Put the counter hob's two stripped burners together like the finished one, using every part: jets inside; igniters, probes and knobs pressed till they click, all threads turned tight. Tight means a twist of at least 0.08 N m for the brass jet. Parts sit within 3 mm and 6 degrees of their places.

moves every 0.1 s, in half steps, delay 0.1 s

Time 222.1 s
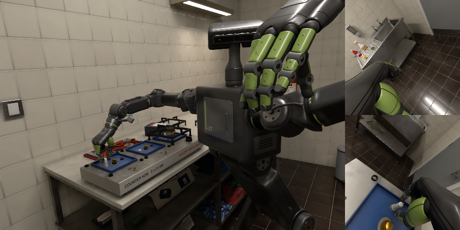C512 R420596484497600498440497420012t516529625i515567626m507545565r490542558l478540552e478545567 L539514327501600501588499547096t515512623i521394624m504394625r487393622l472396602e621509349

Rr500497504l500500502
Rm500500505r500498505l500501503
hold
Rm500500502l500500503
Rr500500501
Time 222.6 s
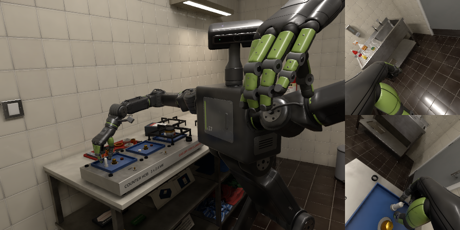C512 R420597484497600498440497420013t515527625i515567626m507543573r490540565l478540558e478545567 L539514327501600501588499548096t515512623i521394624m504394625r487393622l472396602e621509349

Rr500500501
R500488500m500500501l501500501
R500468500
R495448508500504500500
R484438521500510500500
R472450544501518498500
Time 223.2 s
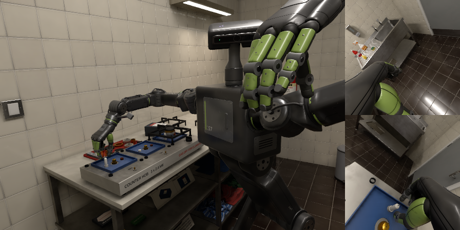C512 R420589485497600498438497422013t515527625i515567626m506543574r490540566l479539560e478544568 L539514327501600501588499548096t515512623i521394624m504394625r487393622l472396602e621509349

R462482571501524498500
R456506591500528500500
R457518596500528500500
R457522596501528498500
R454522594501528498500
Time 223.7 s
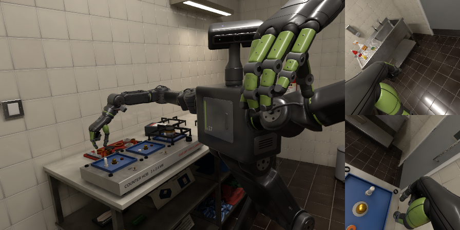C512 R410587503498600498423497436013t515527625i515567626m506543574r490540566l479539560e484541572 L539514327501600501588499548096t515512623i521394624m504394625r487393622l472396602e621509349

R452522593501528498500
R452522593501528498500
R452522593500528500500
R452522593502528501500
R452522593502528501500
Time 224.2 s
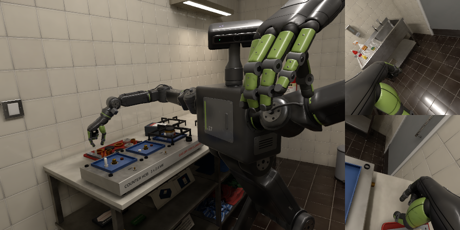C512 R396594531499600499408499460013t515527625i515567626m506543574r490540566l479539560e487540573 L539514327501600501588499548096t515512623i521394624m504394625r487393622l472396602e621509349

R452522593501528498500
R456520583501526498500
R462518571502522501500
R470518554502518501500
R482518536502512501500
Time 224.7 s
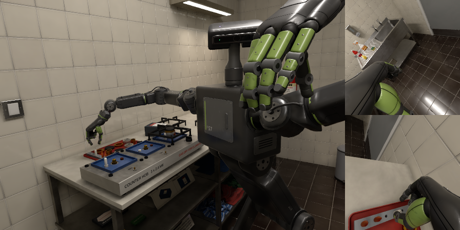C512 R385599553500600499402500482013t515527625i515567626m506543574r490540566l479539560e482544570 L539514327501600501588499548096t515512623i521394624m504394625r487393622l472396602e621509349

R491514518
R498506506500502500500
R500498500
hold
hold
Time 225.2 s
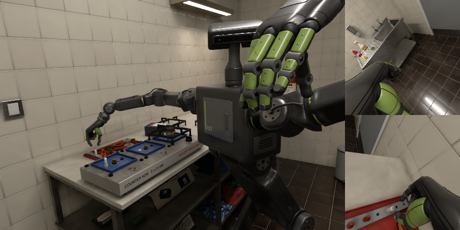C512 R383602557500600499401500486013t515527625i515567626m506543574r490540566l479539560e481545569 L539514327501600501588499548096t515512623i521394624m504394625r487393622l472396602e621509349

hold
hold
R502496497
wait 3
R502508501
R503516499
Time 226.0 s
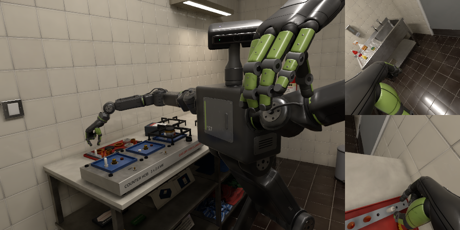C512 R383602557500600499401500486013t515527625i515567626m506543574r490540566l479539560e481544569 L539514327501600501588499548096t515512623i521394624m504394625r487393622l472396602e621509349

R501524498503500499500
R501528498
R501530498
R501528498
R501522498
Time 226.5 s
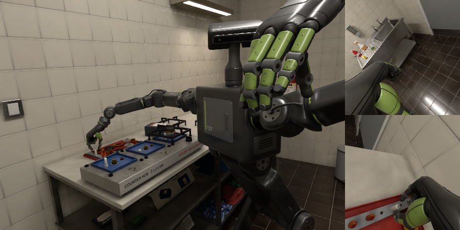C512 R383610557500600501401500486013t515527625i515567626m506543574r490540566l479539560e480546569 L539514327501600501588499548096t515512623i521394624m504394625r487393622l472396602e621509349

R503514499
R502506501
hold
R501498498
hold
Rt500506500i500495500
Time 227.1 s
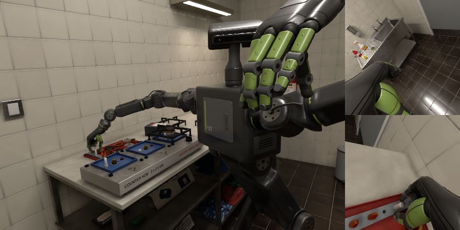C512 R383612557500600501401500486013t515527625i515567626m506543574r490540566l479539560e480547568 L539514327501600501588499548096t515512623i521394624m504394625r487393622l472396602e621509349

hold
Rt500506500i500494500
Rt500505500i500494500
Rt500505500i501494500
Rt500505500i501494500
